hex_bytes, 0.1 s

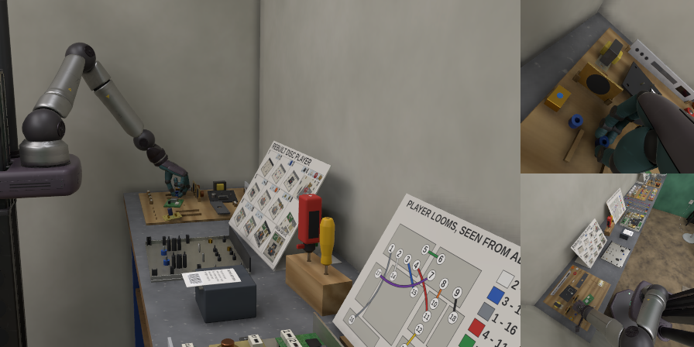R -303 525 2083, 0 100 0, 96 0 27, 6, tips 15 36 124, 24 57 125, 7 57 125, -10 40 61, -21 40 55. Base. Camera 1368, 0 21 98, 100 -1 0

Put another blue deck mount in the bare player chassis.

800800800800800800FFF80080080080080080080080080080180C7ED7FC80C7F1800800800
